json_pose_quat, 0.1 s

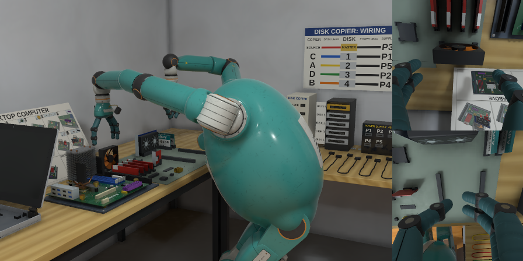R 367 -364 188, 0 -1 -100, -31 -95 1, 14, tips 0 -16 146, 12 15 146, -12 14 147. L 587 -120 128, -1 0 -100, 33 95 0, 107, tips 0 62 146, 12 -62 147, -12 -62 147. Base. Camera -87 1540 500, 17 -97 -19, -98 -18 -1
{"right": {"position": [0.367, -0.364, 0.188], "rotation": [0.004, 0.987, -0.158, 0.002], "gripper": 0.014, "thumb": [0.000, -0.016, 0.146], "index": [0.012, 0.015, 0.146], "middle": [-0.012, 0.014, 0.147]}, "left": {"position": [0.587, -0.120, 0.128], "rotation": [0.005, -0.166, -0.986, -0.001], "gripper": 0.107, "thumb": [0.000, 0.062, 0.146], "index": [0.012, -0.062, 0.147], "middle": [-0.012, -0.062, 0.147]}, "base": [0.000, 0.000, 0.000]}

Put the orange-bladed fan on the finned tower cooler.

{"right": {"index": [0.012, 0.015, 0.147], "middle": [-0.012, 0.015, 0.147]}, "left": {"gripper": 0.090, "thumb": [0.000, 0.058, 0.147], "index": [0.012, -0.059, 0.148], "middle": [-0.012, -0.058, 0.148]}}
